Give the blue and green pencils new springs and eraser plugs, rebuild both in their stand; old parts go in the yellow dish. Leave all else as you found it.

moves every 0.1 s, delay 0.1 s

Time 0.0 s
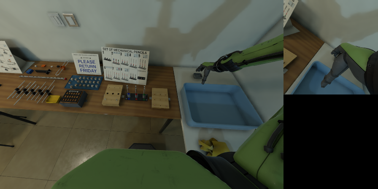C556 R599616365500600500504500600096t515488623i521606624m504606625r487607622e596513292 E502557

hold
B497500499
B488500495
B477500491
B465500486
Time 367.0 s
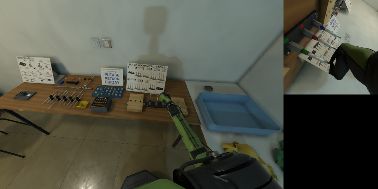C545 R552643396541511590410494542000t513539605i519553609m506545563r490543555e569627272 E483545

R502510502496502505500
R502510501496502504500
R503510501496502504500
R503510502496502504500
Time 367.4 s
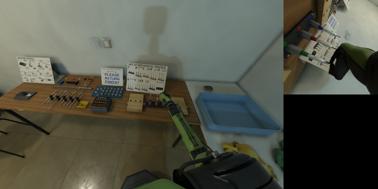C545 R552643396542517589411490544000t513539606i519553609m506545563r490543555e569627273 E483545

hold
hold
R502510501
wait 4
R502507502
R502505502
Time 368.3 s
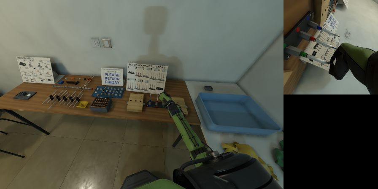C545 R552643396542520588412489545000t513539605i519553609m506545563r490543555e569627273 E483545

R501503502
R501501501
R501499501
hold
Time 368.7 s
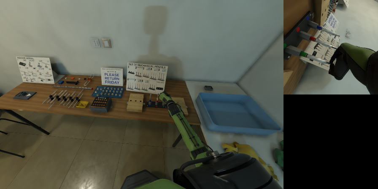C545 R552643396543521588412489546000t513539606i519553609m506545563r490543555e569627272 E483545

R500498501
R500499501t508519488i505481484
Rt507514492i504484488m500501498r500501499
Rt507510495i503488491
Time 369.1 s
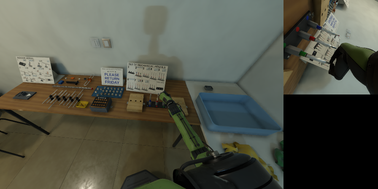C545 R552643396543521588412489546000t514539606i519553609m506545563r490543555e570626272 E483545

Rt506513493i503486490m500500499
Rt506515491i504484488m500499501
Rt506516490i504483487r500499501
R500500501t506514491i503485488
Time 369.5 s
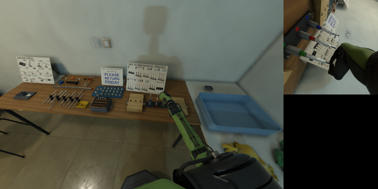C545 R552642396543521588412489546000t515538606i519553609m506545562r490544555e570626272 E483545

R500499501t506513493i503486490
R500498501t505510495i502489492
R500497501t505506497i501492494
R499495500t504503499i500496497
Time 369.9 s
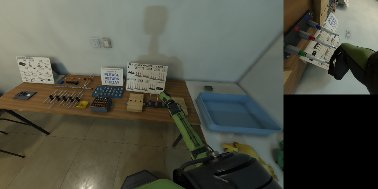C545 R552642396543521588412489546000t515538606i519553609m506545562r490543556e570626272 E483545

R499496500t504502499m500500501r500500501
Rt500503499i501497498m500500503r500499502
R500499500r500499503
Rm500499503
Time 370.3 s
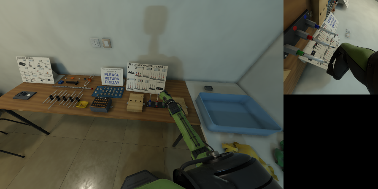C545 R552640396543521588412489546000t519537607i519552608m506545564r490542557e570626272 E483545

Rm500499503r500499502
hold
Rr500500501
Rm500500501r500500501
